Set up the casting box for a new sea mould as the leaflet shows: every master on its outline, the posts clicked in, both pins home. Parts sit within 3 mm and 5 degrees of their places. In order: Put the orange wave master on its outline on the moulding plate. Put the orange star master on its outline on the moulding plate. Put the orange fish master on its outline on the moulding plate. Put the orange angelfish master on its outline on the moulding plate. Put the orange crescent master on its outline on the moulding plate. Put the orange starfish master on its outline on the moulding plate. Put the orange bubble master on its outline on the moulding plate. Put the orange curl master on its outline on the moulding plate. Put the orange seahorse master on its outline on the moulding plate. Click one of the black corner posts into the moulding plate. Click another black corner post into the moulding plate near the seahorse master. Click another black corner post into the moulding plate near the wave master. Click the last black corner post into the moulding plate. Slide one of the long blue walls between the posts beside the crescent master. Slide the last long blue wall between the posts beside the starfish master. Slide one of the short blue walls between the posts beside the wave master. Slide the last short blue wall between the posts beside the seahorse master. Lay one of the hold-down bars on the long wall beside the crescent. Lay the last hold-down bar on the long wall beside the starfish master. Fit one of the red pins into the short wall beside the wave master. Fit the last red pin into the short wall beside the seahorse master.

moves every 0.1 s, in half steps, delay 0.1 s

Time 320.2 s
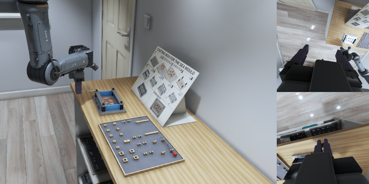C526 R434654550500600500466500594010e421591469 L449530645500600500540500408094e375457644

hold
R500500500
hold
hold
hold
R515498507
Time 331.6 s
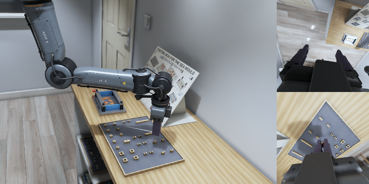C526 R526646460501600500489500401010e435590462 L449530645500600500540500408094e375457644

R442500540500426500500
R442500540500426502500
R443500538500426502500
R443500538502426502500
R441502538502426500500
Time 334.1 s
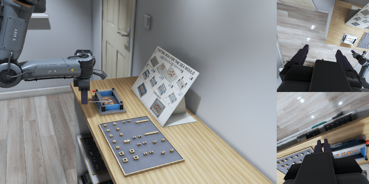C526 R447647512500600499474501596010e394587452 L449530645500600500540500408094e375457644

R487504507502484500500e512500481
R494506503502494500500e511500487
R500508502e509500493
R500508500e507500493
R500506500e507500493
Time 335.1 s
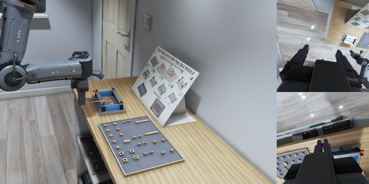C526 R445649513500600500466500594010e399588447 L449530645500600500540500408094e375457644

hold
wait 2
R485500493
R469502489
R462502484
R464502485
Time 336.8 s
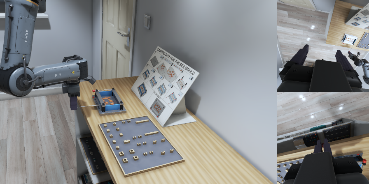C526 R437654509499600500467500594010e409586434 L449530645500600500540500408094e375457644

R513500505
R513500505
R519500506
R527498509
R533498513
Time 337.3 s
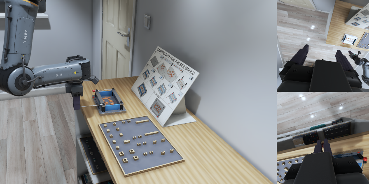C526 R441654511499600500467500594010e407587439 L449530645500600500540500408094e375457644

R534500515
R531500513
R525500510
R515500505
hold
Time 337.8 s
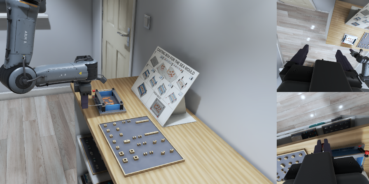C526 R449654514499600500467500594010e407589447 L449530645500600500540500408094e375457644

hold
hold
hold
hold
R515500505
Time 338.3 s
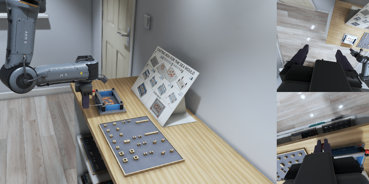C526 R449654514499600500467500594010e407589447 L449530645500600500540500408094e375457644

R529500509
R535498513
R531498511498500500500
R521500508
R517500506
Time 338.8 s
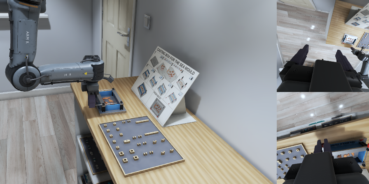C526 R457654517499600499467500594010e408590455 L449530645500600500540500408094e375457644

R513500505
R513500505
R513498505
R515498505
R515500507
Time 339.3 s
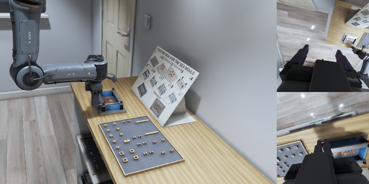C526 R460654518499600499467500594010e410591458 L449530645500600500540500408094e375457644

R517500506
R515500505
R510500503
hold
hold
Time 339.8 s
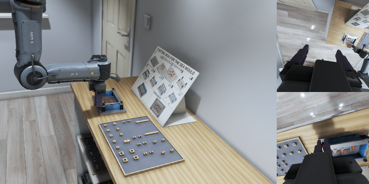C526 R464654519499600499467500594010e412591460 L449530645500600500540500408094e375457644

hold
R504500502
R506500501
R506498501
hold
hold
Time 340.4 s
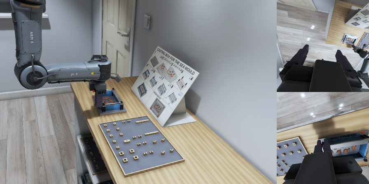C526 R464654519499600499467500594010e412591461 L449530645500600500540500408094e375457644

R504500502502500498500
hold
hold
R502498502500500500510
hold
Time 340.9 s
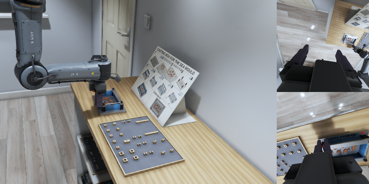C526 R464654519499600500466500594010e412591460 L449530645500600500540500408094e375457644

hold
hold
R500500500
hold
hold
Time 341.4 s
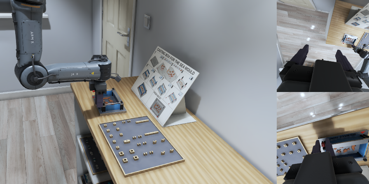C526 R464654519499600500466500594020e412591460 L449530645500600500540500408094e375457644

hold
R498492500500500500525
R496484498e477496506
R496472500e463494516
R500460498500500498500e457494530
R500452500501500494500e457494528
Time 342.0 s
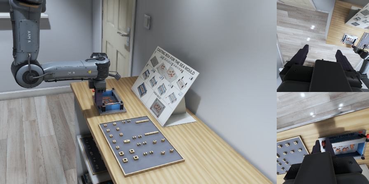C526 R464649519499600500466500594022e404590465 L449530645500600500540500408094e375456644

R500448498503500488500
R501448494506500479500e491498453
R501452494509500473500e528500399
R499464494511500471500e575498368
R496474496511500471500e625486365
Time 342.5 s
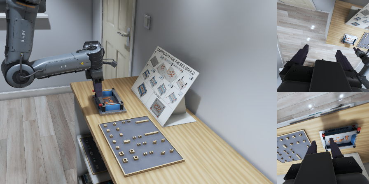C526 R464635518518598506467501594045e408589447 L449530645500600500540500408094e375456644

R496482498512500475500
R496492498510500479500
R497502492507500485500
R501506490503500492500
hold
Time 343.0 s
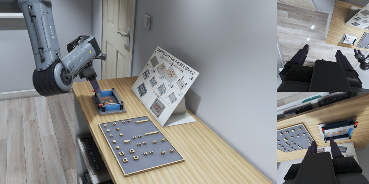C526 R462632517538592513466500594045e449578428 L449530645500600500540500408094e375456644

R500502500500500500500
hold
hold
hold
hold
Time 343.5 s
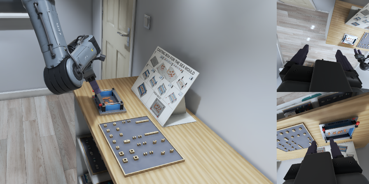C526 R462632517538591514466500594045e450578428 L449530645500600500540500408094e375457644

hold
hold
hold
hold
hold
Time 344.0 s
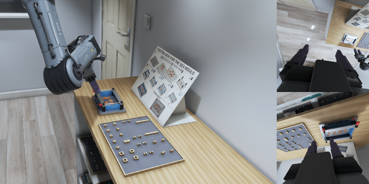C526 R462632517538591514466500594045e450578428 L449530645500600500540500408094e375457644

done
